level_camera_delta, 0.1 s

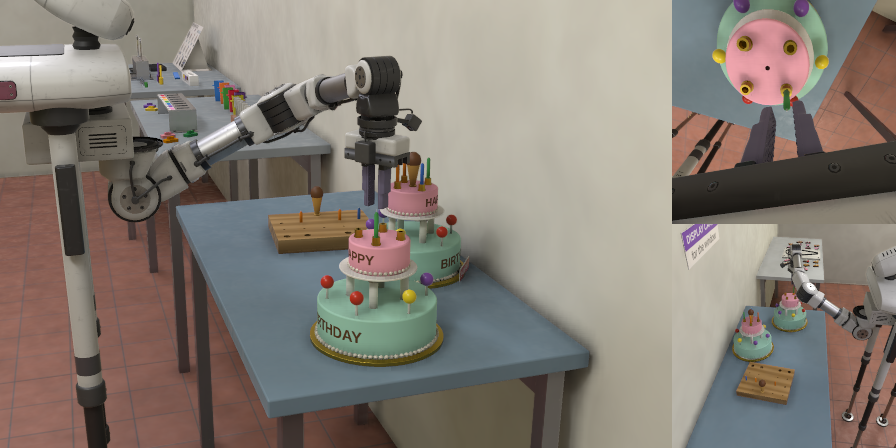R 73 424 1464, 0 100 1, 77 0 -63, 20. Base. Camera 709, 0 30 95, 100 0 0

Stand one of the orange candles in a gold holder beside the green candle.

R496477538500500500500 B500500500
